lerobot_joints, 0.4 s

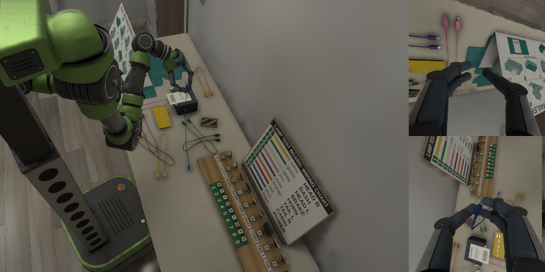R joints -43 9 117 117 97 10, 467 -94 377, 14 -64 -76, -97 5 -22, 5, tips 0 -7 146, 12 17 147, -12 12 145. L joints -29 -30 120 -62 -95 -63, 340 258 167, 40 27 -88, 6 95 32, 18, tips 0 18 145, 12 -17 146, -12 -17 146. Torso joints 761. Base. Camera -51 -798 1252, 40 44 -81, 80 -60 7
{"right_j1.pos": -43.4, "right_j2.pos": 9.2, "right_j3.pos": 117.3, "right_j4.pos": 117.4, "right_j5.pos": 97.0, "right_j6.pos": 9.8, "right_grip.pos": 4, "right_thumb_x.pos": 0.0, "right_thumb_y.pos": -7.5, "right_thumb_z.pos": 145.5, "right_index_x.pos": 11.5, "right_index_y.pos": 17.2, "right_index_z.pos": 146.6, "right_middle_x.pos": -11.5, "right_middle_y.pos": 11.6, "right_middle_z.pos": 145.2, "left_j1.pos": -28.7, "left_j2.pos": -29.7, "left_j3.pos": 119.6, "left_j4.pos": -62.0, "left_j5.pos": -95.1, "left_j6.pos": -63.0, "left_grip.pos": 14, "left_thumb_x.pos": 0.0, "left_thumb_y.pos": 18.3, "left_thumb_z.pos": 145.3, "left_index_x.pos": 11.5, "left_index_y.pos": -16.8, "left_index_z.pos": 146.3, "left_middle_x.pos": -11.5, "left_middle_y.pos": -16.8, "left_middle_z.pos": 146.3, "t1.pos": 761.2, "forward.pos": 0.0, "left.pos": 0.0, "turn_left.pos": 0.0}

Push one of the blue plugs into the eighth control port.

{"right_j1.pos": -44.9, "right_j2.pos": 11.2, "right_j3.pos": 122.0, "right_j4.pos": 117.7, "right_j5.pos": 92.6, "right_j6.pos": 6.0, "right_grip.pos": 0, "right_thumb_x.pos": 0.0, "right_thumb_y.pos": 5.7, "right_thumb_z.pos": 139.8, "right_index_x.pos": 11.5, "right_index_y.pos": 17.2, "right_index_z.pos": 146.6, "right_middle_x.pos": -11.5, "right_middle_y.pos": -9.6, "right_middle_z.pos": 134.8, "left_j1.pos": -28.7, "left_j2.pos": -29.7, "left_j3.pos": 119.6, "left_j4.pos": -62.0, "left_j5.pos": -95.1, "left_j6.pos": -63.0, "left_grip.pos": 14, "left_thumb_x.pos": 0.0, "left_thumb_y.pos": 18.3, "left_thumb_z.pos": 145.3, "left_index_x.pos": 11.5, "left_index_y.pos": -16.8, "left_index_z.pos": 146.3, "left_middle_x.pos": -11.5, "left_middle_y.pos": -16.8, "left_middle_z.pos": 146.3, "t1.pos": 761.2, "forward.pos": 0.0, "left.pos": 0.0, "turn_left.pos": 0.0}
